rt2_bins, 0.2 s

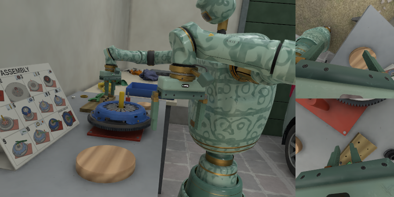R 498 -351 108, 1 1 -100, 86 52 1, 28. L 376 364 190, 1 1 -100, 100 3 1, 110. Base. Camera 589 902 386, -23 -95 -23, -97 22 9

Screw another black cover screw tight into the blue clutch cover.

0 131 107 125 128 127 154 191 128 128 128 128 128 128 0 128 128 128
